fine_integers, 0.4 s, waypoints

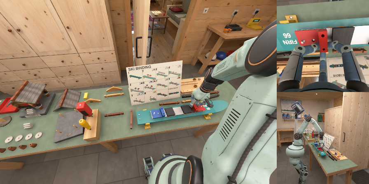R 338 -238 97, -5 0 -100, 55 83 -2, 15, tips 0 -15 145, 17 9 146, -11 7 146. Base. Head -9 52. Camera 47 199 678, 61 -9 -78, -15 -99 0
33814,-23783,9666,-8905,-29636,153,1549,0,-1468,14493,1710,936,14591,-1132,652,14563,0,0,0,-1501,9009

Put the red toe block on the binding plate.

33852,-23789,8813,-8905,-29634,164,51,200,434,13331,-880,-958,12602,265,-54,13763,1,14,0,-1495,9009
